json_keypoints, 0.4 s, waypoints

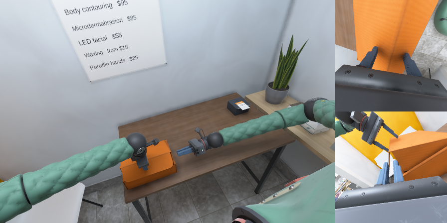R 570 75 153, 8 100 -2, 87 -8 -48, 12. L 598 261 165, 24 -2 -97, -97 8 -24, 66. Base. Camera 100 245 856, 74 -22 -64, -37 -92 -12
{"right": {"points": [560.3, -44.5, 156.2, 555.5, 76.4, 161.1, 583.6, 73.8, 145.5]}, "left": {"points": [568.8, 262.8, 281.1, 556.2, 264.2, 154.4, 639.0, 257.1, 174.9]}, "base": [0.0, 0.0, 0.000]}

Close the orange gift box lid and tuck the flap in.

{"right": {"points": [600.6, -60.1, 177.4, 592.5, 59.3, 160.4, 618.7, 55.8, 148.0]}, "left": {"points": [569.2, 263.0, 280.2, 557.0, 264.3, 153.4, 639.6, 257.3, 174.2]}}
